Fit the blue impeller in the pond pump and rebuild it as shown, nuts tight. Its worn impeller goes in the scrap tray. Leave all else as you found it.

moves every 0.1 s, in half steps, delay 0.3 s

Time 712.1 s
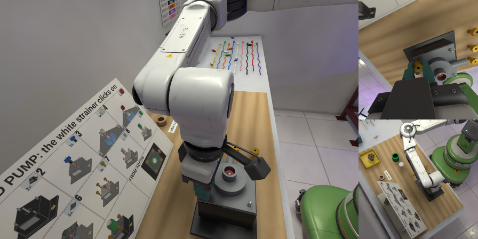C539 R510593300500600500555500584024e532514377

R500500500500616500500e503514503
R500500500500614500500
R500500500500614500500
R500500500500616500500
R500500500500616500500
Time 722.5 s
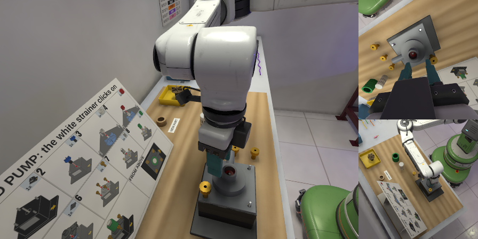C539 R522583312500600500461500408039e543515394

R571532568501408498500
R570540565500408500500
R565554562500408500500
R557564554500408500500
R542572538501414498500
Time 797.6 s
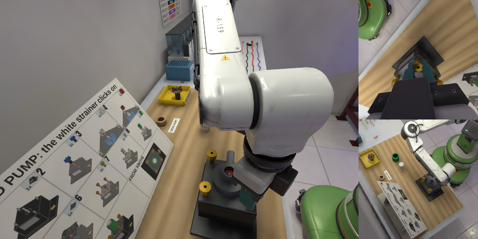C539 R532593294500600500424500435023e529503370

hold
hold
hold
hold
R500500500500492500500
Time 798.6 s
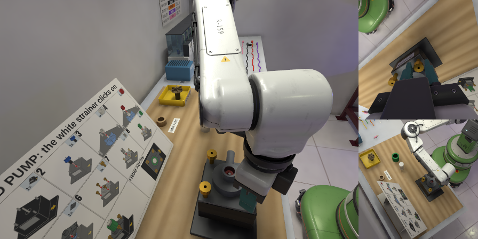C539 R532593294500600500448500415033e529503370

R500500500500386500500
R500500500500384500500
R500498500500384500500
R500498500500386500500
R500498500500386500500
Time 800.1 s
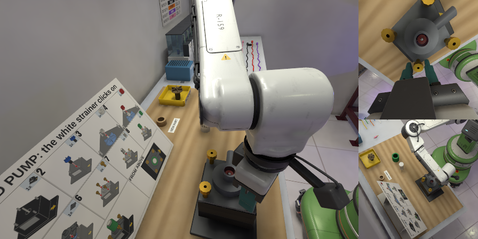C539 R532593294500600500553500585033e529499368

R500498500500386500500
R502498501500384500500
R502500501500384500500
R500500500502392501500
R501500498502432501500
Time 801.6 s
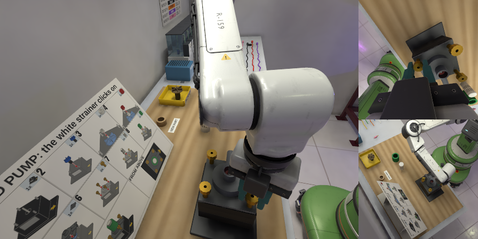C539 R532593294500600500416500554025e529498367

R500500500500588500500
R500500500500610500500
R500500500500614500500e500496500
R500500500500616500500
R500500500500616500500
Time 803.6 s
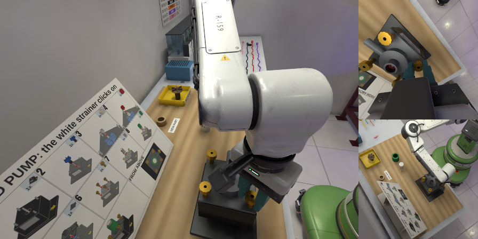C539 R532593293500600500547500411025e529500369

R502500501500614500500
R502500501500616500500
R502500501500608500500
R502500501500568500500
R502500501500526500500
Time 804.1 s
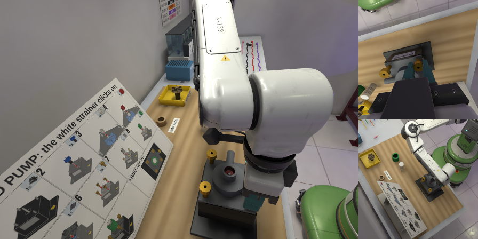C539 R532593294500600500447500415025e529502369

hold
hold
R502500501500500500510
R502500501500500500508
hold
hold
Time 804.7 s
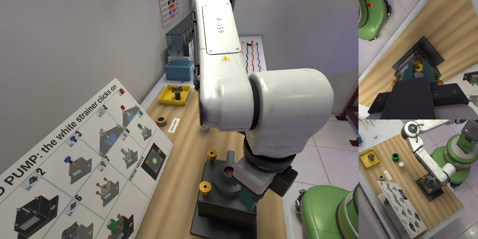C539 R532593294500600500423500436025e529502370

R500498500500492500500
R500498500500452500500
R500498500500410500500
R500500500500390500500
R500500500500386500500
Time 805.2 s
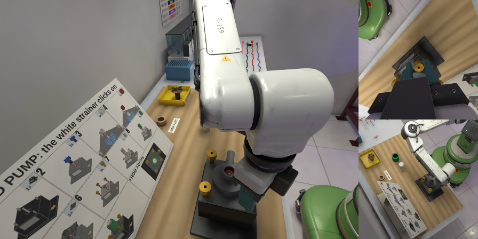C539 R532593294500600500433500426033e529502370

R500500500500386500500
R500498500500386500500
R500498500500386500500
R500500500500384500500
R501500498500384500500
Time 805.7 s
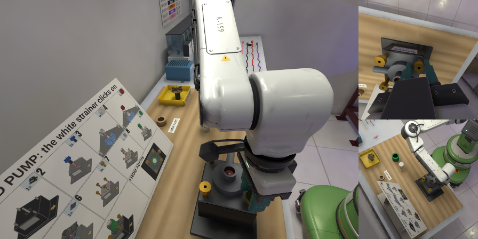C539 R532593294500600500528500404033e529501369

R500500500500386500500
R500498500500386500500
R500498500500386500500
R500500500500384500500
R500500500500384500500
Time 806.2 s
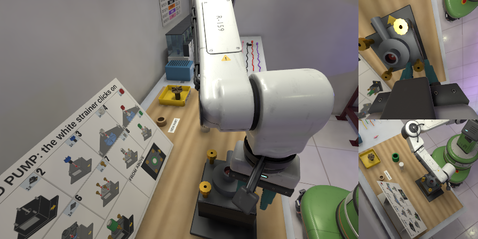C539 R532593294500600500594500466033e529500368

R500500500500386500500
R502498501500386500500
R502500501500386500500
R500500500500386500500
R500500500500384500500
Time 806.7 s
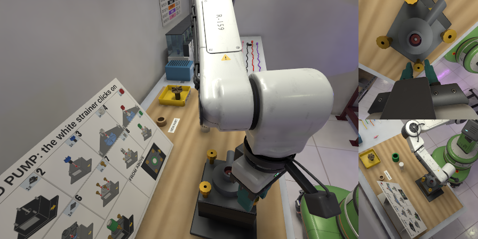C539 R532593294500600500577500564033e529499368

R500498500500384500500
R500498500502386501500
R500500500502386501500
R500500500500384500500
R500500500500392500500
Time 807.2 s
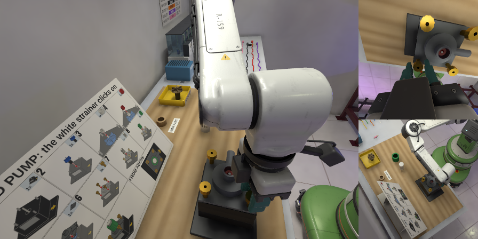C539 R532593294500600500483500599033e529498368

R500498500500432500500
R501498498500474500500
hold
R500500500500500500479
hold
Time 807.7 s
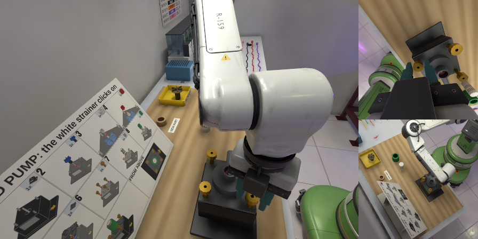C539 R532593294500600500416500555033e529498368

hold
hold
hold
hold
R500500500500508500500
R500500500500546500500
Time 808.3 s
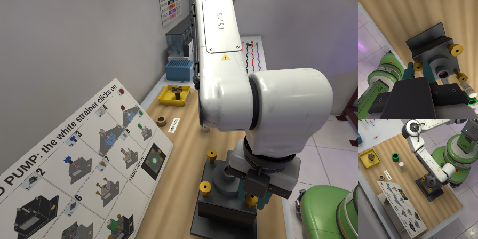C539 R532593294500600500416500555024e529498368

R500500500500588500500
R500500500500610500500
R500500500500614500500
R500500500500616500500
R500500500500616500500e499496496
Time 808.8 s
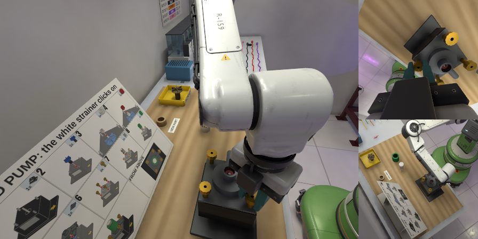C539 R532593293500600500455500589024e529498368

R500500500500614500500
R499500502500614500500
R499500502500616500500
R499500502500616500500
R499500502500614500500
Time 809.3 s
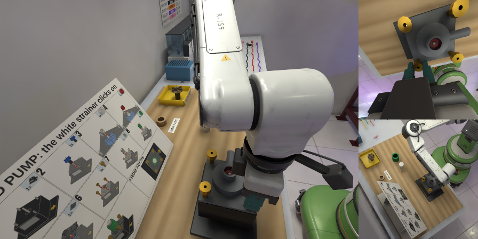C539 R532593293500600500554500584024e529498367

R499500502500614500500
R499500502500616500500
R499500502500616500500
R501500503500616500500
R501500503500614500500
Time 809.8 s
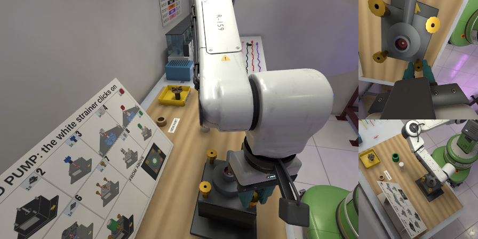C539 R532593293500600500600500506024e529499368

R501500503500614500500
R502500501501616498500
R502500501501616498500
R502500501500614500500
R502500501500614500500
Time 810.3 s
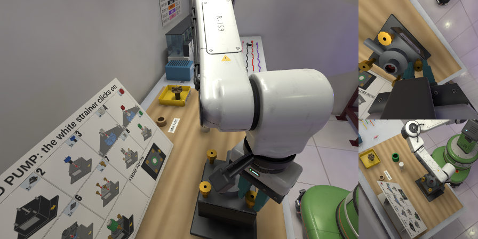C539 R532593293500600500546500411024e529500369

R502500501500616500500
R502500501500616500500
R502500501500608500500
R502500501500568500500
R502500501500526500500
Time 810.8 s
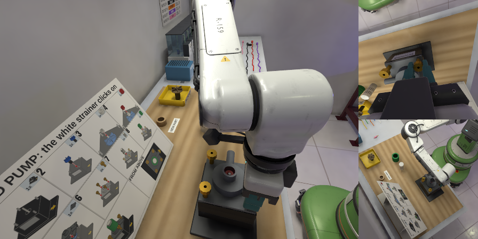C539 R532593293500600500456500410024e529502369

hold
hold
R502500501500500500510
R502500501500500500509
hold
hold
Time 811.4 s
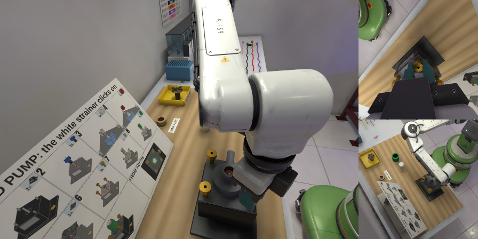C539 R532593294500600500423500436024e529502369

R500498500500492500500
R500498500500452500500
R500498500500410500500
R500500500500390500500
R500500500500386500500
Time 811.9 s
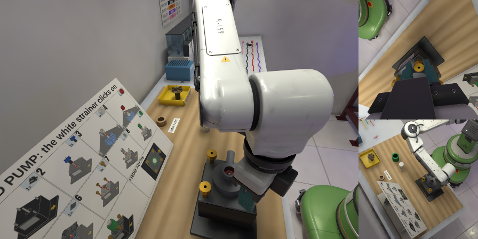C539 R532593294500600500433500426033e529502369

R500500500500386500500
R500498500500386500500
R500498500500384500500
R500500500500384500500
R500500500500386500500
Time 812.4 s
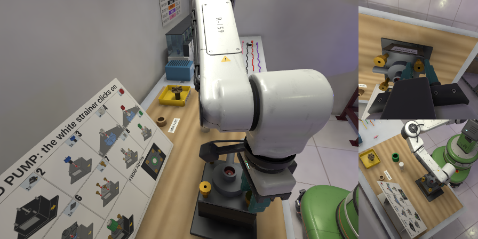C539 R532593294500600500518500402033e529501369

R500500500500386500500
R500500500500384500500
R501500498500384500500
R500498500500386500500
R500498500501386498500
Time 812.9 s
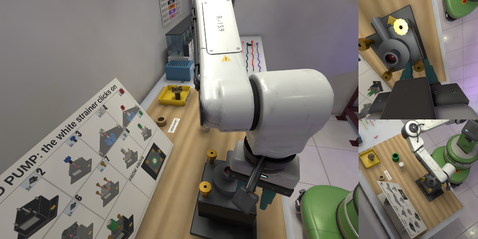C539 R532593294500600500597500476033e529500368

R500500500501386498500
R500500500500386500500
R500498500500384500500
R502498501500384500500
R502500501500386500500
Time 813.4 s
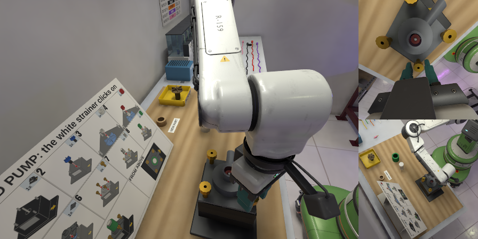C539 R532593293500600500570500571033e529499368

R500500500500386500500
R500500500500386500500
R500500500500384500500
R500498500500384500500
R501498498500392500500
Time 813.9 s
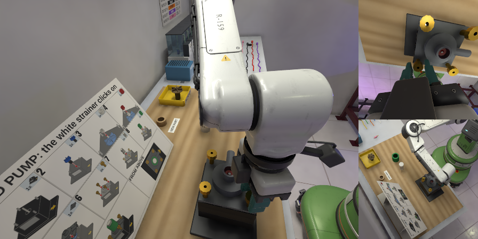C539 R532593294500600500474500596033e529498368

R501500498500432500500
R500500500500474500500
hold
R500498500500500500478
hold
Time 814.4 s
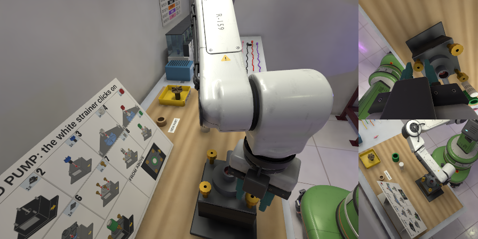C539 R532593293500600500416500555033e529498367

hold
hold
hold
hold
R500500500500508500500
R500500500500546500500
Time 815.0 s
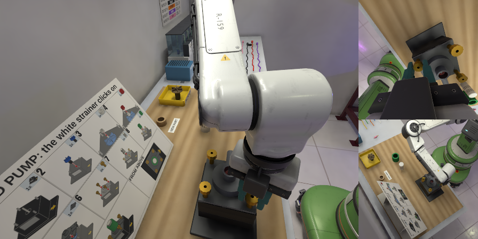C539 R532593293500600500416500554024e529498367

R500500500500588500500
R500500500500610500500
R500500500500614500500
R500500500500616500500e499496496
R500500500500616500500
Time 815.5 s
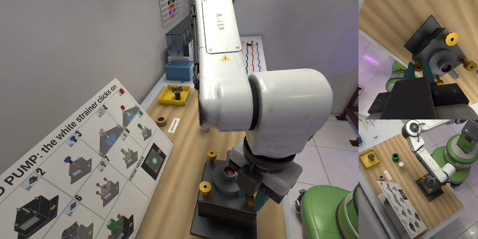C539 R532593293500600500455500589023e529498368

R500500500500616500500
R500500500500614500500
R500500500500614500500
R500500500500614500500
R500500500500616500500
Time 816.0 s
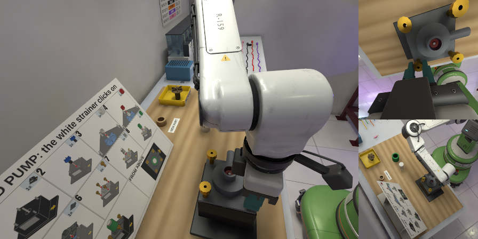C539 R532593293500600500546500589023e529498367

R500500500500616500500
R500500500500616500500
R500500500500614500500
R500500500500614500500
R500500500500616500500
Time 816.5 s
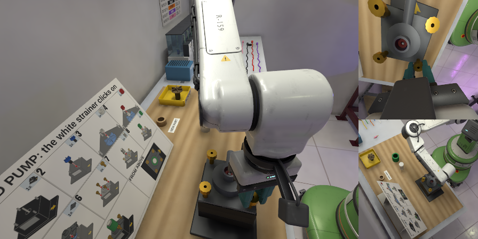C539 R532593293500600500600500495023e529499368

R500500500500616500500
R500500500500614500500
R500500500500614500500
R500500500500616500500
R500500500500616500500
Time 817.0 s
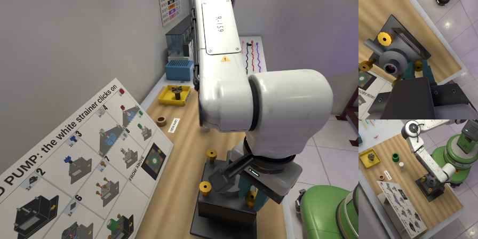C539 R532593293500600500546500411023e529500368

R500500500500612500500
R500500500500592500500
R502500501500568500500
R502500501500540500500
hold
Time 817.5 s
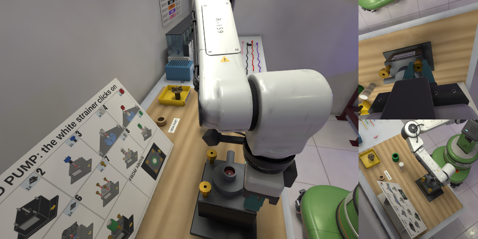C539 R532593293500600500459500409023e529502369

R500500500500508500500
hold
hold
R499500502500504500515
hold
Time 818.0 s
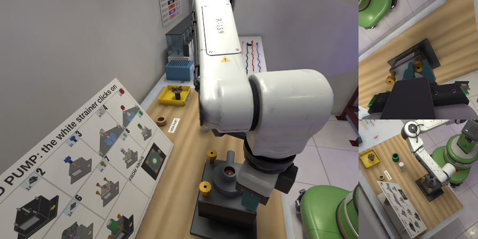C539 R532593293500600500440500420024e529502369

hold
hold
hold
hold
hold
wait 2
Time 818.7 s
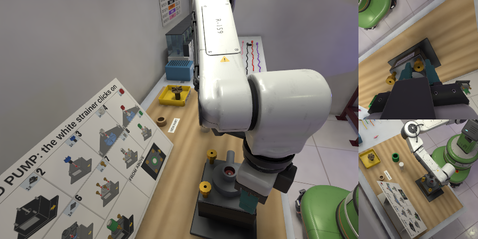C539 R532593294500600500439500421039e529502370

hold
R503478499
R501458503500494500517
R495450526500466500500
R493458550500434500500
R488470574500412500500
R487480584500402500500
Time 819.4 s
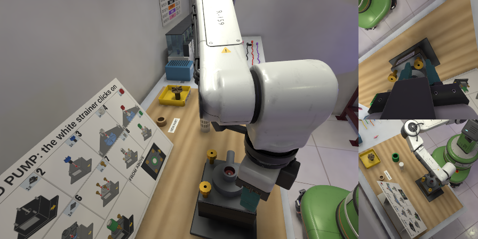C539 R532589294500600500440500420039e530499370

R484488592500400500500
R487492591500402500500
R487496591502402501500
R487500591502402501500
R487502591500402500500
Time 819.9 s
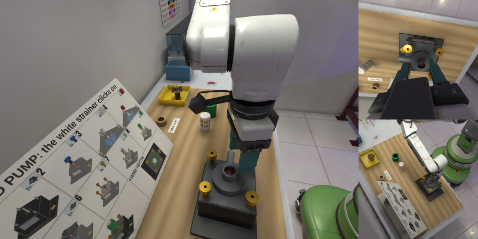C539 R529582312500600500511500401056e540493389

R485504588501404498500
R486506586500406500500
R487510584500406500500
R487512584500406500500
R485514584502406501500
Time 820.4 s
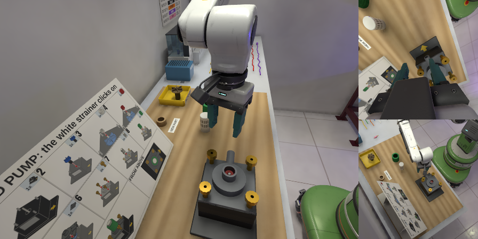C539 R525582338500600500588500452056e559492409

R487516584502406501500
R487520584500406500500
R487528583500406500500
R487534583500404500500
R489546573500402500500
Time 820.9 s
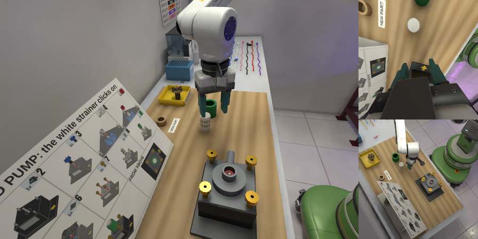C539 R522586361500600500594500535056e573495419

R490560558500404500500
R494554534502430501500
R499536515502468501500
R501516503
hold
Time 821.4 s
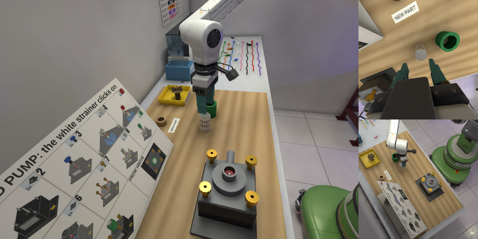C539 R519596378500600499542501591056e579502423

hold
hold
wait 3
R501508498
R501518498
R500532500
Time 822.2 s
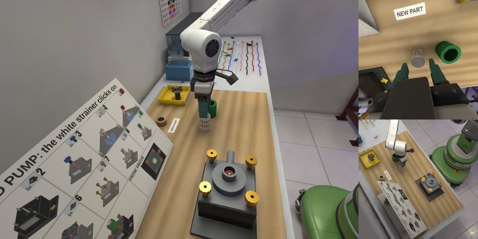C539 R519601380500600500529500596056e579505423

R500542500
R501544498
R501538498
R500522500
hold
